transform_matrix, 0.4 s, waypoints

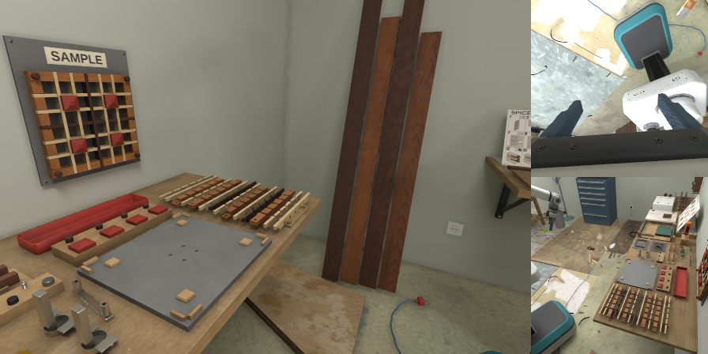R 427 68 320, -40 19 -90, -42 -91 0, 110. Base. Camera 920 -78 361, -58 -75 -31, -79 61 1
matrix: 0.816 -0.421 -0.397 0.427 -0.377 -0.907 0.188 0.068 -0.439 -0.004 -0.898 0.320; gripper: 0.110
base: 0.000 0.000 0.000

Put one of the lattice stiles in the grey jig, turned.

matrix: 0.812 -0.429 -0.396 0.424 -0.385 -0.903 0.188 0.068 -0.438 0.000 -0.899 0.321
base: 0.067 -0.014 -0.131
